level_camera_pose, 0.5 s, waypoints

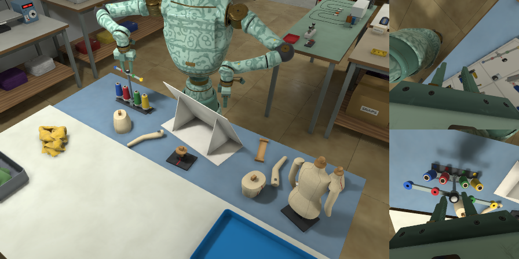R -382 884 1522, 0 100 0, 98 0 -19, 35. L 165 1002 1367, 0 100 0, -9 0 -100, 37. Base. Camera 1135, 0 66 75, 100 0 0
R405721630500600500598500481035 L541751592500600500491500400037 B500500500

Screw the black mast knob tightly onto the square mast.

R405721631500600500582500558035
